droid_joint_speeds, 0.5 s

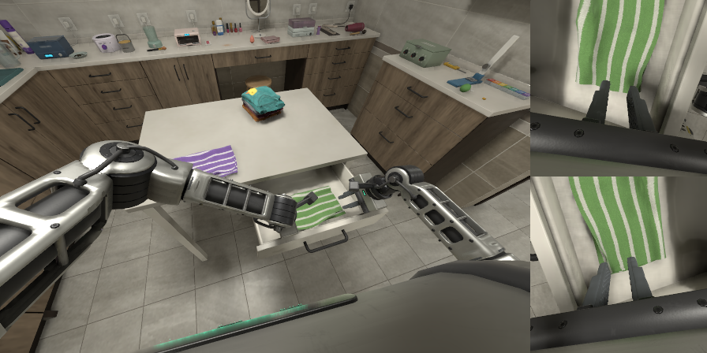R joints -14 42 5 104 -124 73 -93, 359 -352 805, 27 26 -93, 95 7 30, 25. L joints 72 -8 -120 88 -133 57 29, 342 -132 805, 31 -22 -93, -95 -7 -30, 25. Torso joints 479. Base. Head -12 52. Camera 113 -16 1345, 60 -13 -79, -21 -98 0

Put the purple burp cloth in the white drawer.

[-0.11, 0.09, 0.15, 0.23, 0.08, 0.09, 0.11, 0.74, 0.16, 0.01, 0.07, 0.22, 0.05, 0.13, 0.09, 0.75, -0.002, 0.000, 0.000, 0.000, 0.00, 0.00]
